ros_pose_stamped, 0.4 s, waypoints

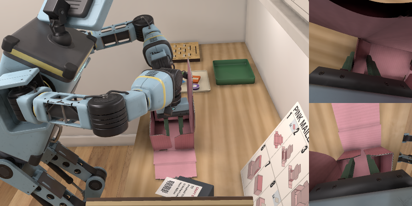R 522 -139 81, 2 0 -100, -99 -13 -2, 37. L 527 60 49, 23 2 -97, 6 -100 -1, 36. Base. Camera 577 -1160 764, -10 87 -48, 99 7 -8
right_pose: {position: {x: 0.5220, y: -0.1394, z: 0.0807}, orientation: {x: -0.753, y: 0.658, z: -0.008, w: 0.008}}
right_gripper: {position: 0.0366}
left_pose: {position: {x: 0.5268, y: 0.0596, z: 0.0492}, orientation: {x: -0.993, y: -0.030, z: -0.115, w: 0.007}}
left_gripper: {position: 0.0363}
base: {forward: 0.0000, left: 0.0000, turn_left: 0.000}

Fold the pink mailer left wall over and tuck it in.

right_pose: {position: {x: 0.5214, y: -0.1403, z: 0.0717}, orientation: {x: -0.753, y: 0.658, z: -0.004, w: 0.005}}
right_gripper: {position: 0.0486}
left_pose: {position: {x: 0.5372, y: 0.0669, z: 0.0306}, orientation: {x: -0.971, y: -0.028, z: -0.236, w: 0.014}}
left_gripper: {position: 0.0221}
